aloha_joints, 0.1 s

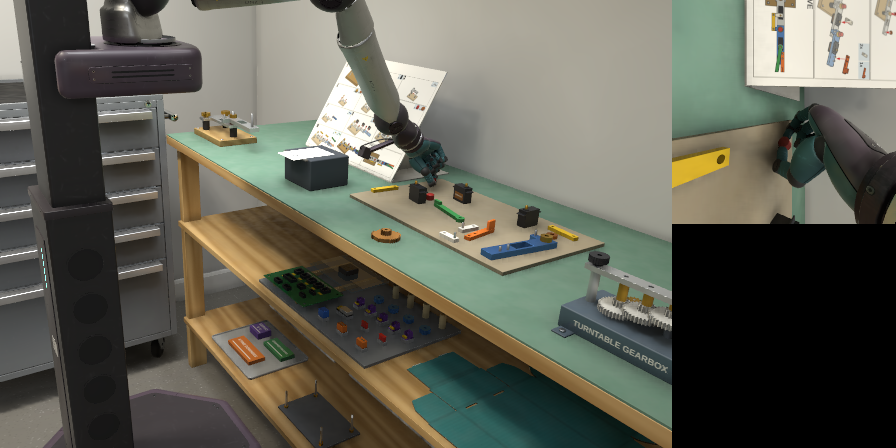R joints 38 88 34 71 -17 -13 -86, 709 -142 860, 41 -42 -81, 71 70 0, 4, tips 18 33 106, 18 60 108, 7 43 66, -10 41 58, -21 40 53. Torso joints 877. Base. Camera -306 -1202 1301, 53 77 -36, 83 -55 4
[0.656, 1.530, 0.594, 1.239, -0.303, -0.229, -1.498, 0.04, 0.018, 0.033, 0.106, 0.018, 0.060, 0.108, 0.007, 0.043, 0.066, -0.010, 0.041, 0.058, -0.021, 0.040, 0.053, 0.877, 0.000, 0.000, 0.000]

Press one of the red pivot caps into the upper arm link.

[0.658, 1.517, 0.593, 1.248, -0.300, -0.226, -1.496, 0.00, 0.018, 0.036, 0.104, 0.019, 0.054, 0.105, 0.007, 0.043, 0.064, -0.010, 0.041, 0.058, -0.021, 0.041, 0.052, 0.877, 0.000, 0.000, 0.000]
